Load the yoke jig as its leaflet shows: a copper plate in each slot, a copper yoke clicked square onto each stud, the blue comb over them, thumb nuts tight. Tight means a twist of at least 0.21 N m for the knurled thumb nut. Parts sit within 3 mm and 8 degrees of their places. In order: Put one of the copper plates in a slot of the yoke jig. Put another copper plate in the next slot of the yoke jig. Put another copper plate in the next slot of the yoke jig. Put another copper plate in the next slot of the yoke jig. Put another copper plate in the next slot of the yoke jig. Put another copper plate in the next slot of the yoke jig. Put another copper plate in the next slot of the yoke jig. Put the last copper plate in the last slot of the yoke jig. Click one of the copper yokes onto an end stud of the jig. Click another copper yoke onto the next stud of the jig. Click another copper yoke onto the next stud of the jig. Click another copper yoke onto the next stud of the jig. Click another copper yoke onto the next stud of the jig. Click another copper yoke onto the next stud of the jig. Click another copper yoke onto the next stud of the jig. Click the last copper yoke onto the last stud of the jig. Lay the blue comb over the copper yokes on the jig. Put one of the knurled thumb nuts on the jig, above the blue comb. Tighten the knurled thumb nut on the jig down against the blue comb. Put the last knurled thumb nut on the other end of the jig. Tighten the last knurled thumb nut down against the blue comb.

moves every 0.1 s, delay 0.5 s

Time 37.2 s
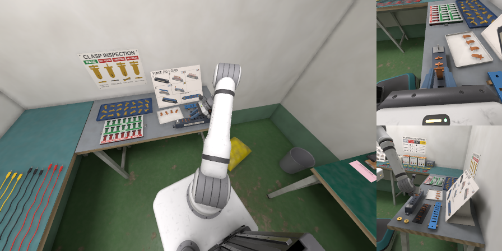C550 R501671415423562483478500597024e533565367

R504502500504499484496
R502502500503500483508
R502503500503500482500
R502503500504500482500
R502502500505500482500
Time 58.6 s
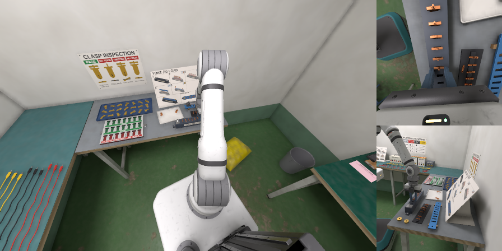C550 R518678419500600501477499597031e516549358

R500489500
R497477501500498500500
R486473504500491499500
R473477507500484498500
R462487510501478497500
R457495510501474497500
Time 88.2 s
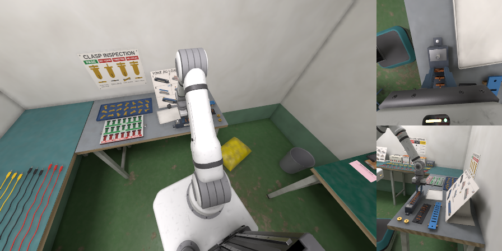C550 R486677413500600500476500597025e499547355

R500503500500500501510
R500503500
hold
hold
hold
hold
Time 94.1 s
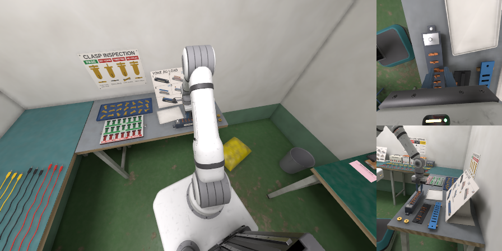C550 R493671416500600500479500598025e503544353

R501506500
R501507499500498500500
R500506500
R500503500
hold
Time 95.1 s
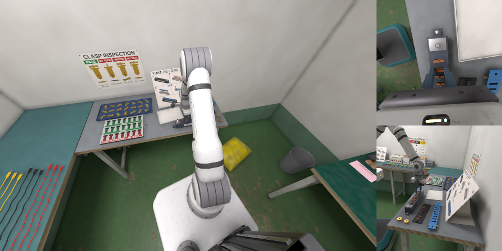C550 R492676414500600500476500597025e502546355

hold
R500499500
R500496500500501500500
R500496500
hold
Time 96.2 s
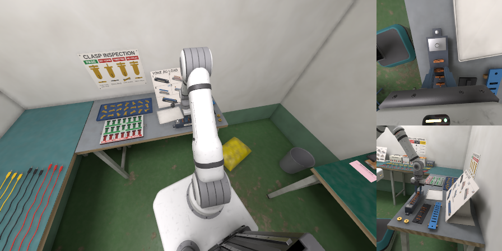C550 R492676414500600500477500597025e502546355

hold
hold
hold
R501490500
R503481503
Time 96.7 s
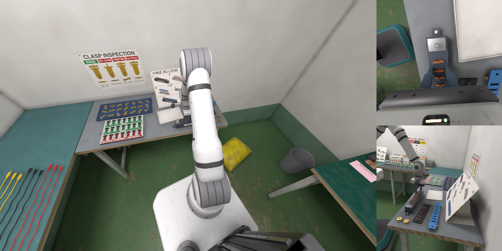C550 R492677414500600500477500597035e502547355

R514479516
R526485529500501500500
R535493539500502500500
R537498542500502500500
R538501543500502500500
R537504541
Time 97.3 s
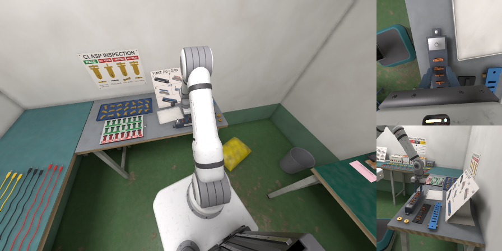C550 R493671415500600500477500597035e504544354

R530514534501501500500
R521524524501501500500
R511528512
R503524504
R500514500
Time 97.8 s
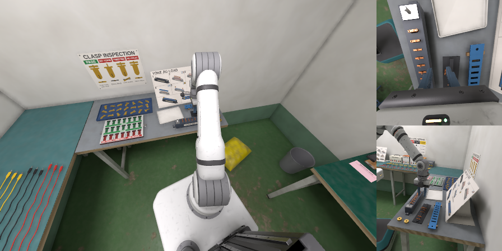C550 R512669436499600499480500598035e514556364

hold
hold
hold
hold
R500505500
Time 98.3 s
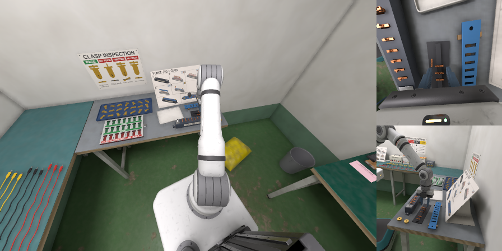C550 R520680445499600500481500598035e518567370

R500510500
R499511500
R499509500
R500506500
hold
hold
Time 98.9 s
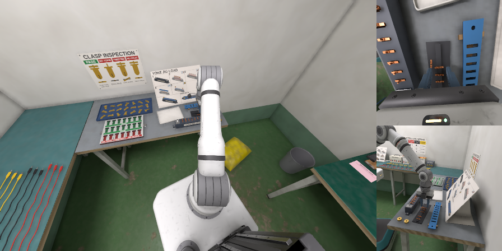C550 R520682445499600500481500598035e518568371

R500499500500500500493
hold
hold
hold
R500500499500500500493
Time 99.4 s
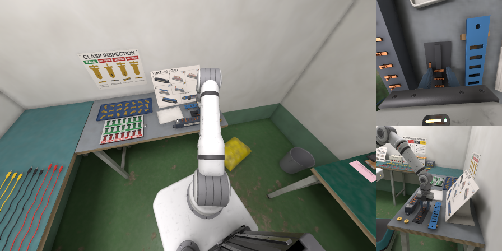C550 R520686445499600500481500598035e518570372

hold
hold
hold
R500500500500500500493
R500500500500500500504
hold
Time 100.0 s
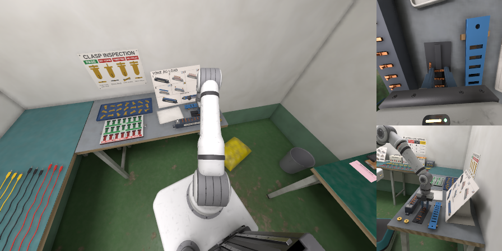C550 R520686445499600500481500598025e518570372

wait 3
R500487500
R499473499
R494463492
R487462482
R476473467500499500500
R467488454
R463497448499499499500
R465500451499498500500
R474506464
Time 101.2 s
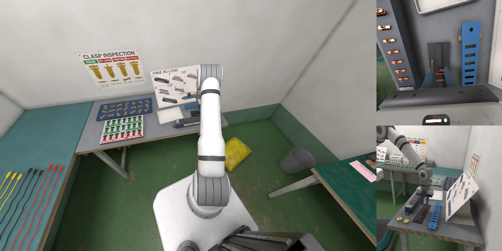C550 R518674443499600500481499598025e516559366

R485511478
R493509491
R498503497
hold
hold
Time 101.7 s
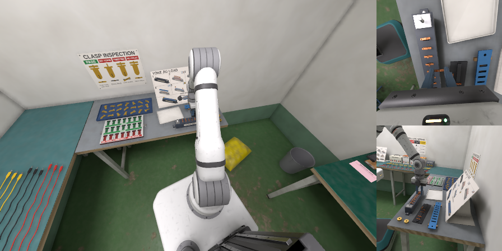C550 R501669419500600501478499598025e507544354

R500503500
R501507500
R501507499
R500506500
R500503500
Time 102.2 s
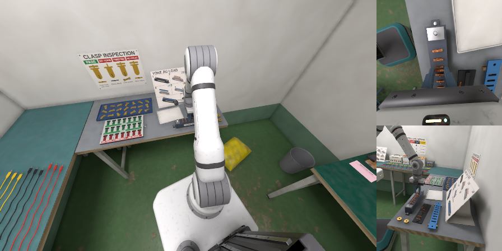C550 R498672415499600500478500598025e506544354

hold
hold
hold
R500503500
R500506500
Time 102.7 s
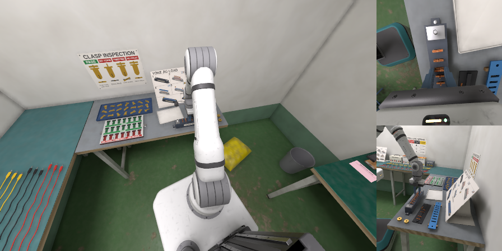C550 R498675415499600500478500598025e506546355

R500505500
hold
hold
R500500500500499499500
R500496500
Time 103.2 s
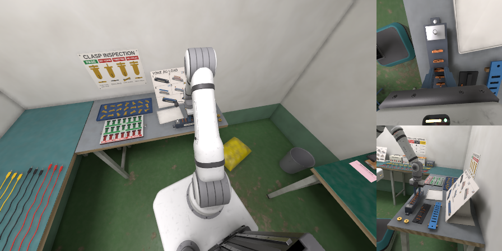C550 R498676415499600500478500598025e506547356

hold
R500497500
hold
hold
hold
R500502500
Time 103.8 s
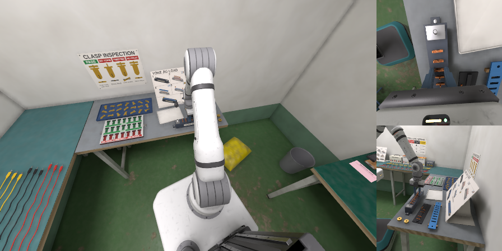C550 R498675415500600500477500597025e505546355

R500504500500500500510
R500503500
hold
hold
hold
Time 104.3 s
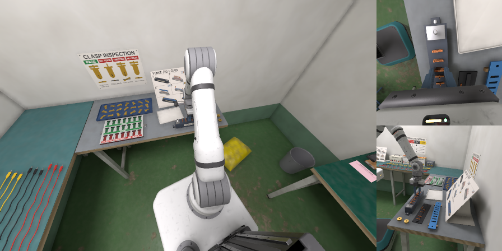C550 R498676415500600500478500597025e505546355

hold
R501490500
R503481503
R514480516500502500500
R526486529500504500500
R535494538500504501500
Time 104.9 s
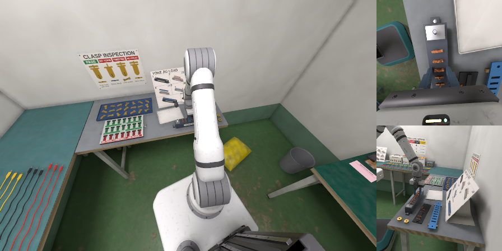C550 R498676415500600500477500597035e505547356

R537498541500504500500
R538500542500505500500
R536504541500505500500
R530514533500504500500
R522524523501503500500
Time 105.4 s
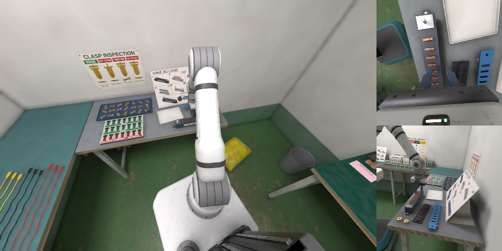C550 R508669426500600500482500598035e511548357

R511527512
R503524504
R500514500500500499500
hold
hold
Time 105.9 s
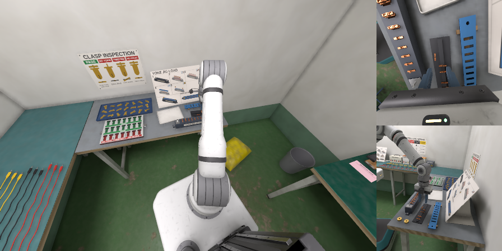C550 R525674445499600500490500599035e520563368

hold
R500500500
hold
R500500500500501500500
R499500499500502500500
